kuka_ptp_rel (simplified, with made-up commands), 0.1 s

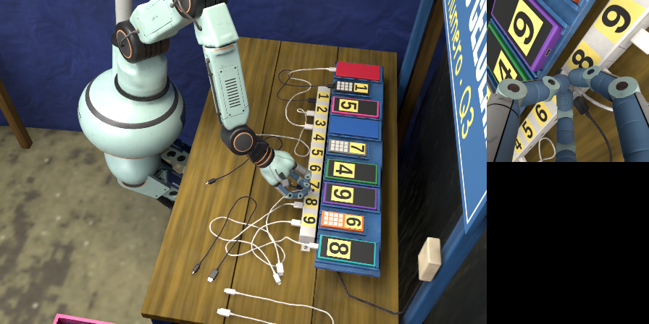R joints 61 34 116 107 37 38, 351 -439 82, 67 -20 -71, -69 18 -70, 4, tips 0 -6 143, 12 3 145, -12 3 145. Torso joints 243. Base. Camera 81 -1226 1232, 8 61 -78, 99 -15 -1

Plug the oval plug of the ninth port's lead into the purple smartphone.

PTP_REL {A1 -0.47, A2 0.19, A3 -0.51, A4 0.32, A5 -0.61, A6 0.72}
GRIP(0.0)
